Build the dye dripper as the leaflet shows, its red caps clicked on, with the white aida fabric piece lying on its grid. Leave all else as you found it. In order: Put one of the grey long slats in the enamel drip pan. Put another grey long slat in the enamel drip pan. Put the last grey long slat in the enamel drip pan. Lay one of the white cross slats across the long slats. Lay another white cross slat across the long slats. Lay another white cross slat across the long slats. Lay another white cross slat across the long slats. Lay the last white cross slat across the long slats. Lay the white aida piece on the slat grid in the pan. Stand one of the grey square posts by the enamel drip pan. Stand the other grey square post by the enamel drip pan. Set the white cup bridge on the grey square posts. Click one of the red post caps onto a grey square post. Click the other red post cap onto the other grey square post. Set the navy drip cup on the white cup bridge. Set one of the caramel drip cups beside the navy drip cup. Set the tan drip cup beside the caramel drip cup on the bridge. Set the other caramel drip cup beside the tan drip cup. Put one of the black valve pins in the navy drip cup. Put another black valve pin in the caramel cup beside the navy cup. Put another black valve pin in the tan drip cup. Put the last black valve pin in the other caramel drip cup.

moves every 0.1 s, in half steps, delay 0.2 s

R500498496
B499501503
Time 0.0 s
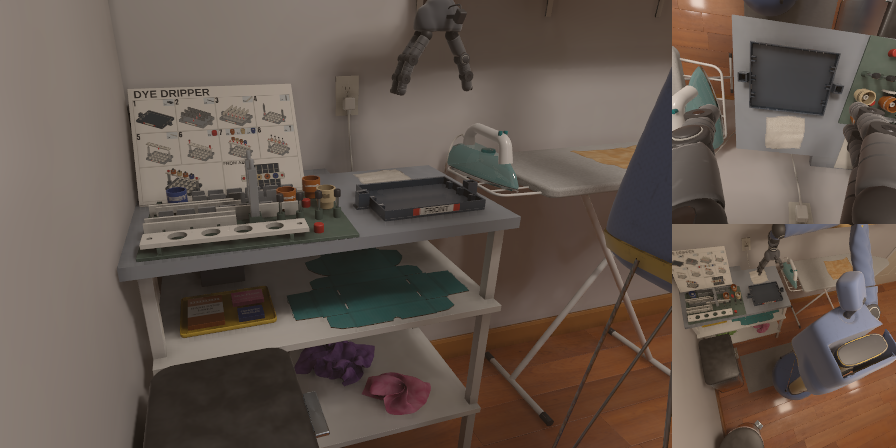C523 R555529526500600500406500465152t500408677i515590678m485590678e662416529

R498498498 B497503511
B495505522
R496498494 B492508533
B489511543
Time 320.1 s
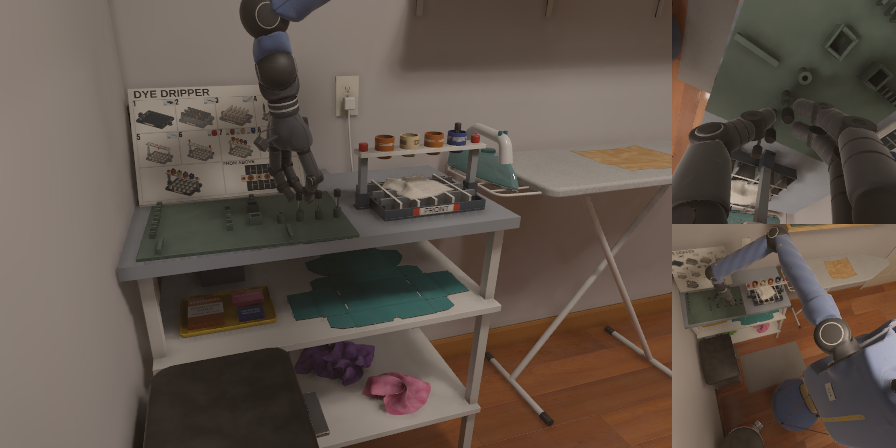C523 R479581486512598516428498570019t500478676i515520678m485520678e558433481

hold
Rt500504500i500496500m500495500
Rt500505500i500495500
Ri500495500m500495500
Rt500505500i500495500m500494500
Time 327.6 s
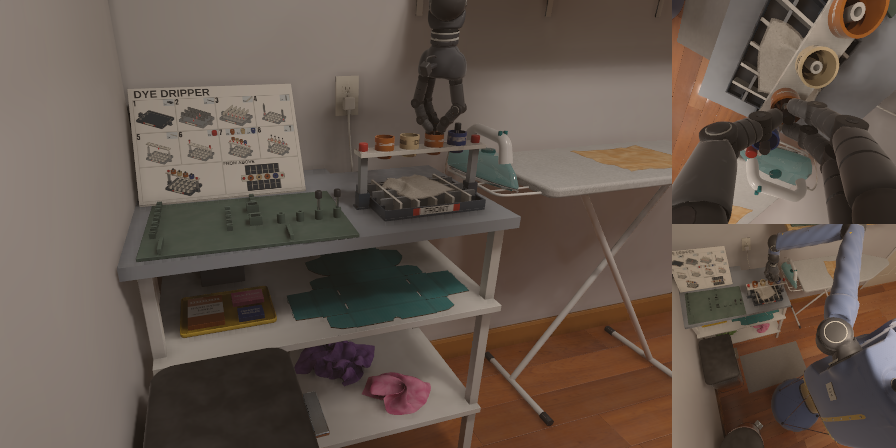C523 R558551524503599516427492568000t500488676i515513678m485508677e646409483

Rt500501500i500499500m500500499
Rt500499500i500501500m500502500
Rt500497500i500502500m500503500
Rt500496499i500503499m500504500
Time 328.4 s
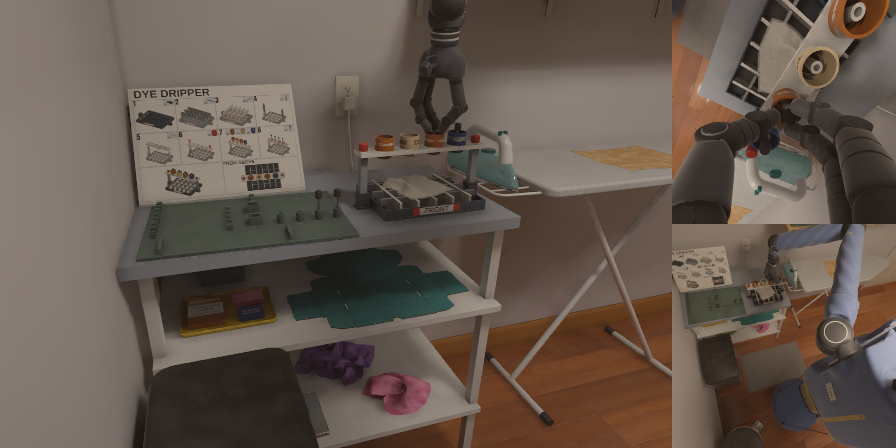C523 R558551524503599515427492568009t500483676i515518678m485512677e646409483

Rt500499500i500500499m500504500
Rt500499500i500498500m500499500
Rm500497500
R498490498m500497500
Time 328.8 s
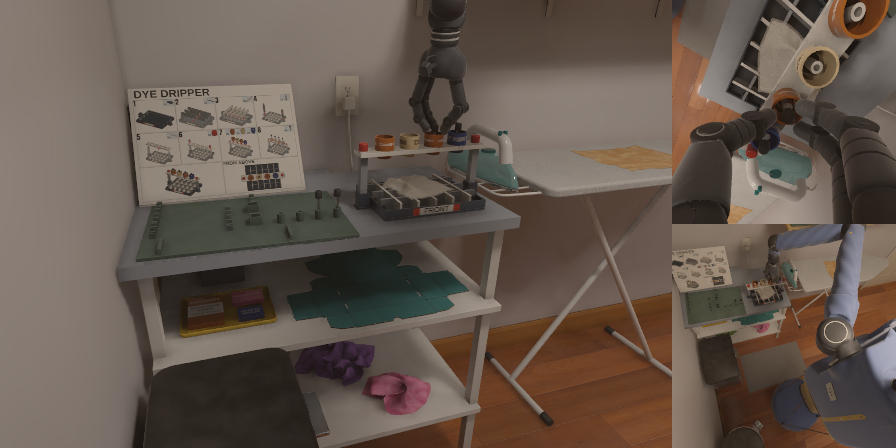C523 R558551524503599516427492568021t500479676i515523678m485523678e646409483

R498474496
R492458492i500499500
R475448483
R452452475500500498500
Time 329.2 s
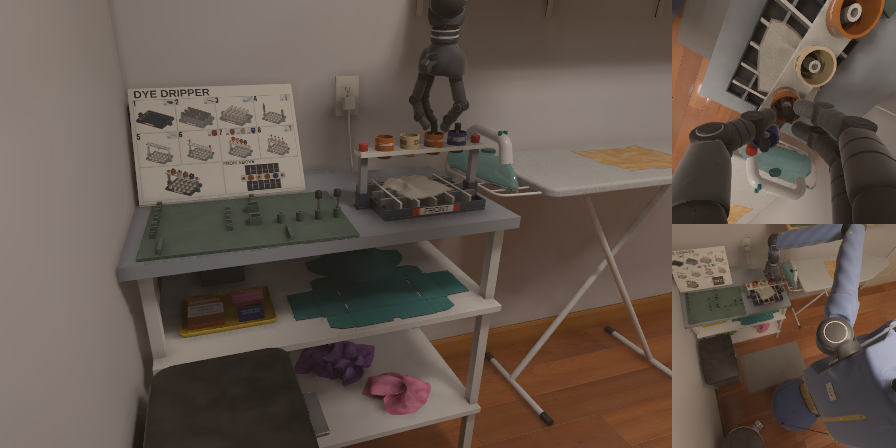C523 R558549524503599516427492568019t500479676i515521678m485521678e646408483

R430472464e433510518
R413496455500502496500e417524523
R407510453500502496500e405530524
R409516453500502496500
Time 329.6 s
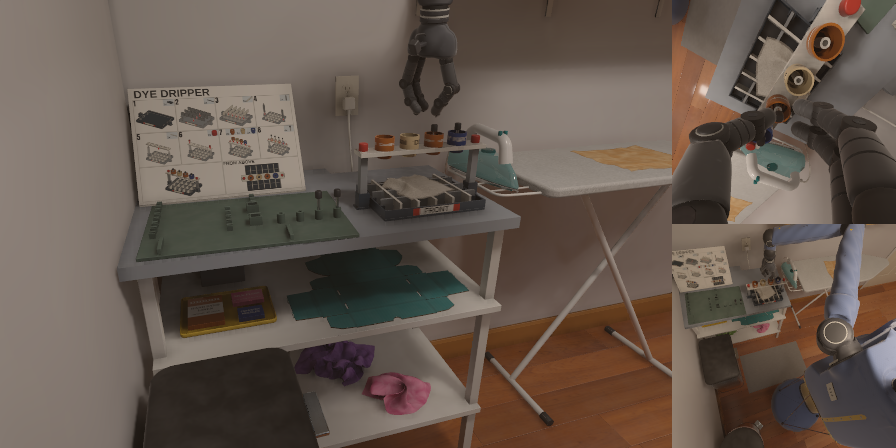C523 R549540519504599516427492568018t500479676i515520678m485520678e641405484

R413516453502500496500
R413518451502500496500
R415520451e396534508
R417526455500502498500e402544506
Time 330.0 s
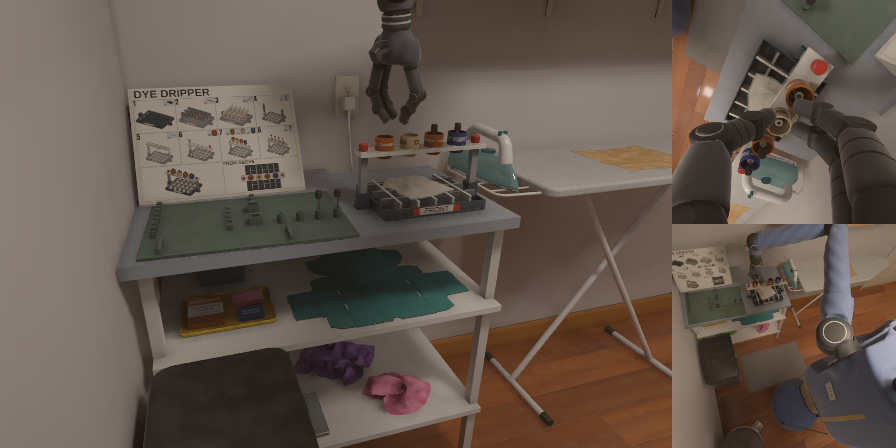C523 R530544510507599515427494568018t500479676i515520678m485520678e622410488

R421538458500502498500
R426548460502502498500
R430558462502500498500
R436562464500500498500
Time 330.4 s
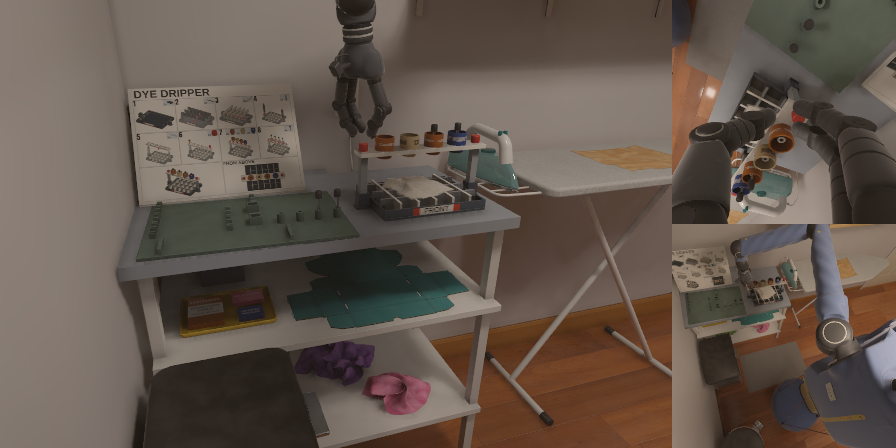C523 R512550501509598515428496569018t500479676i515520678m485520678e601417489

R444564467
R450558471502500500500
R461548478502500500500
R471538484
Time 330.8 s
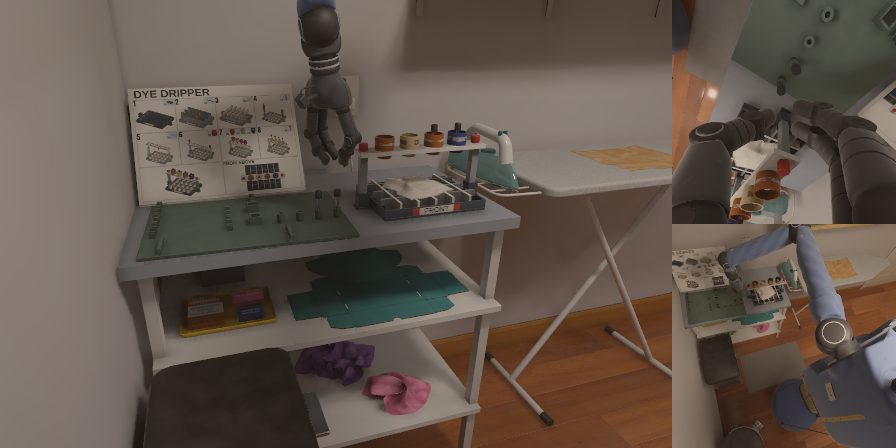C523 R497565493511598515428498570018t500479676i515520678m485520678e581424487

R483526489
R494516492500500500500
R500506496
hold
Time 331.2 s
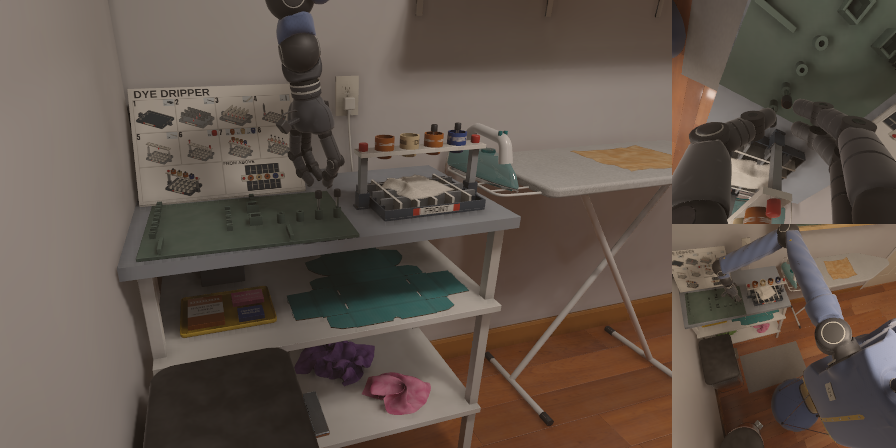C523 R490574490512598516428498570018t500479676i515520678m485520678e570429485

hold
hold
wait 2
R506496500
hold
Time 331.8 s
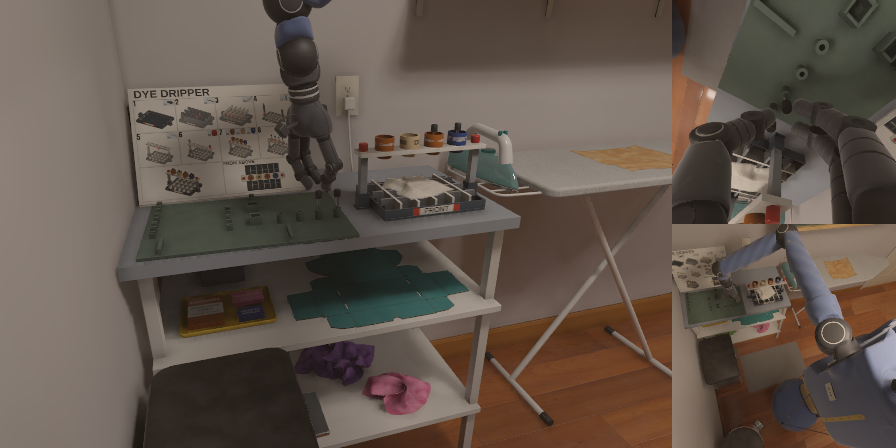C523 R489575489512598516428498570018t500479676i515520678m485520678e569429484

R506496500
hold
hold
hold
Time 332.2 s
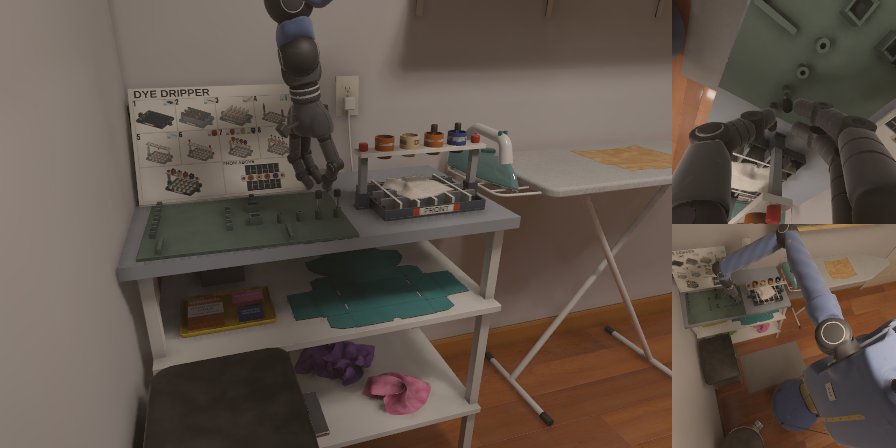C523 R490575489512598516428498570018t500479676i515520678m485520678e569429485

R502504498
R502512498
R502520500
R502524498500500502500
R502518498
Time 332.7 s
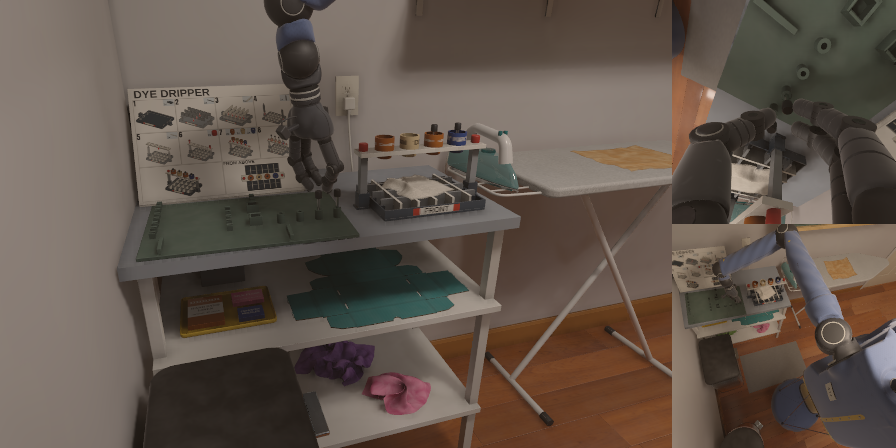C523 R490577489512598516428498570018t500479676i515520678m485520678e568429484

R504508500
hold
hold
hold
